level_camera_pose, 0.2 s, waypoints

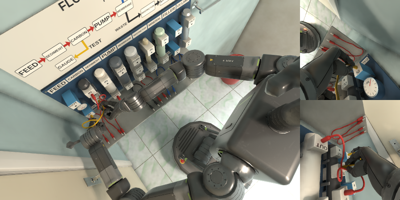R -328 752 281, -93 6 37, -16 84 -52, 0, tips 12 38 123, 24 51 126, 6 52 125, -10 41 64, -21 39 58. L -407 825 223, -41 35 84, -7 -93 35, 0, tips 11 -43 122, 23 -48 125, 5 -57 127, -10 -41 62, -21 -39 57. Base. Camera 972, -10 92 37, 99 11 0
R418688320407506537484584448000t500500500i500500500m500500500r500500500l500500500 L398706306459535584493407535000t500500500i500500500m500500500r500500500l500500500 B500500500

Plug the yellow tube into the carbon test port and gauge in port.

R416688324408506539484585449000t504505499i498494498m500496498r500500499l500501499 L397706308459534585493406534000t504497500i499503499m501511496r500500501l501500501
